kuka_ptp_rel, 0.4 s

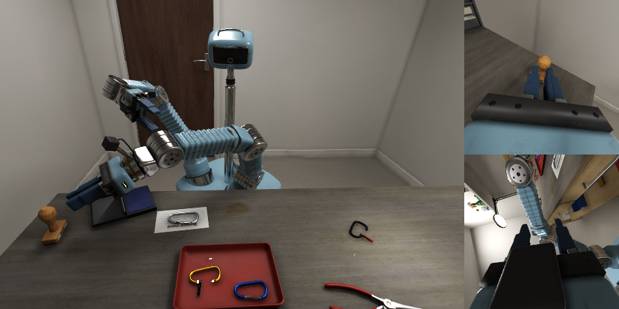R joints -11 21 29 69 37 64 22, 457 108 1043, -3 96 -28, 7 -28 -96, 50. L joints 10 25 24 62 -11 30 160, 746 230 961, 89 -29 -35, -31 -95 0, 14. Torso joints 251. Camera 848 765 1312, -67 -57 -47, -66 75 3

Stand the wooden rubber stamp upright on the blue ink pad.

R: PTP_REL {A1 -0.01, A2 0.05, A3 -0.01, A4 -0.05, A5 -0.01, A6 0.02, A7 0.01}
L: PTP_REL {A1 -1.27, A2 1.73, A3 -0.76, A4 -1.94, A5 -0.72, A6 0.25, A7 0.50}
L: GRIP(54.1)
